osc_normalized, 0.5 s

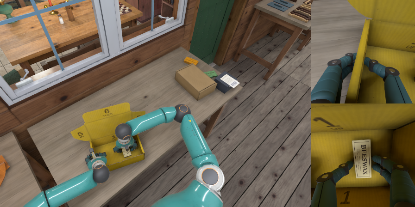R 505 -68 22, 10 -3 -99, -28 -96 0, 45, tips 0 -32 146, 12 30 147, -12 30 146. L 568 82 26, 72 -10 -69, -16 -99 -3, 4, tips 0 9 143, 12 -12 146, -12 -13 146. Base. Camera 74 113 1006, 47 -40 -79, -61 -79 4

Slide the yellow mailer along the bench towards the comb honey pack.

[0.000, 0.000, 0.074, -0.007, 0.002, -0.007, 0.20, 0.000, 0.006, -0.006, 0.000, -0.006, -0.006, 0.000, 0.000, 0.000, 0.000, 0.000, 0.000, 0.000, 0.000, 0.000, 1.00, 0.000, 0.000, 0.000, 0.000, 0.000, 0.000, 0.000, 0.000, 0.000, 0.000, 0.000, 0.000]
